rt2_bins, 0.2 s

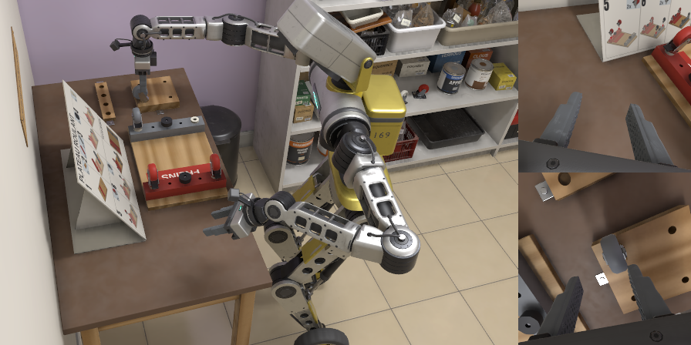R 607 -333 934, 2 -1 -100, 6 -100 1, 50. L 403 305 969, 73 -30 -61, -37 -93 0, 50. Base. Camera 475 1341 2169, -12 -71 -70, -99 9 8

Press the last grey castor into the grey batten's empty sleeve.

0 127 118 125 130 130 150 138 128 128 128 128 128 128 140 128 128 128
